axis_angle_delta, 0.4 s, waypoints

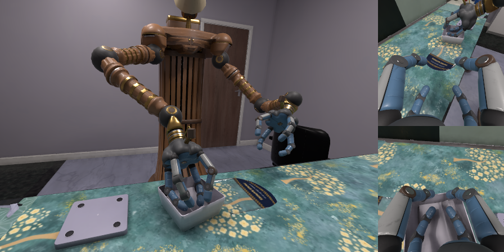R 941 -235 62, 76 8 -65, -38 -76 -53, 48, tips 0 -35 178, 31 0 180, 0 33 178, -34 0 178. L 792 132 148, 41 -72 -56, -41 -70 59, 99, tips 0 59 179, 60 0 179, 0 -60 179, -60 0 179. Camera 1316 -381 365, -92 30 -24, 30 95 4

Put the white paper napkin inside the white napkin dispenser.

right position: -0.8 -0.2 3.3; rotation: -0.47 0.88 -0.08 0.4; gripper: 4.2; thumb: 0.0 0.3 0.1; index: 0.0 0.0 -0.1; middle: 0.0 -0.2 0.0; ring: 0.2 0.0 0.1
left position: -0.1 -0.1 0.0; rotation: -0.57 -0.40 -0.72 0.1; gripper: 10.0; thumb: 0.0 0.0 0.0; index: 0.0 0.0 0.0; middle: 0.0 0.0 0.0; ring: 0.0 0.0 0.0
